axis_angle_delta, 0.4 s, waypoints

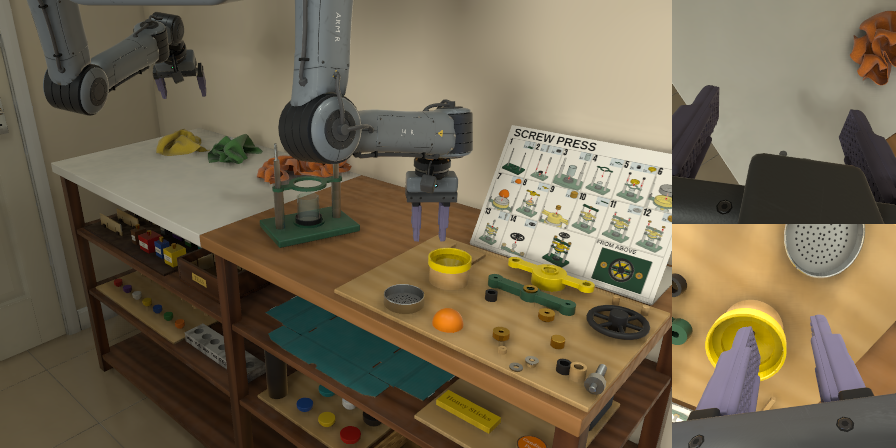R 221 -380 139, -3 -1 -100, -21 98 0, 40. L 607 324 319, 54 15 -83, 31 -95 3, 94. Base. Camera -896 -480 648, 89 23 -40, 24 -97 -2

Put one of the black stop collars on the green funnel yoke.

right position: -10.1 -11.2 -1.3; rotation: -0.22 0.55 0.81 23.1
left position: 0.0 0.0 0.1; rotation: 0.74 -0.61 0.29 0.1
base: 0.0 0.0 0.0
